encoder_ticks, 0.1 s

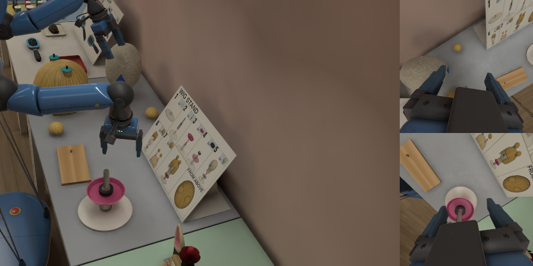R joints 8 11 91 7 -99 -85, 515 -250 970, 6 11 -99, 98 -21 4, 94. L joints 3 2 120 8 -96 -28, 513 204 1084, 43 -12 -89, -45 -89 -10, 94. Torso joints 845. Base. Camera 423 -1249 1826, 25 76 -60, 97 -20 15
2138,2175,3084,2125,918,1086,94,2077,2065,3417,2139,954,1729,94,845,0,0,2048

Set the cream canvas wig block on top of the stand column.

2132,2183,3064,2142,935,794,94,2078,2065,3417,2139,953,1729,94,845,0,0,2048
